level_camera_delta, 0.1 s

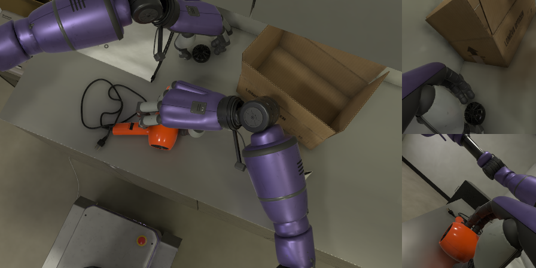R -107 1078 313, -39 92 10, -90 -40 17, 99, tips 26 20 217, 41 145 219, 11 145 220, -17 70 116, -37 68 104. L 6 1104 584, 0 100 0, -95 0 -31, 76, tips 26 -30 217, 41 -132 219, 11 -132 219, -17 -71 116, -37 -68 104. Camera 1129, 0 97 26, 100 0 0

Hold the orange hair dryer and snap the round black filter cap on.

R500501500500500501501t499499500i501500500m500500500r500500500l500500500 L500500500500500500501t500500500i500500500m500499500r500500500l501500500
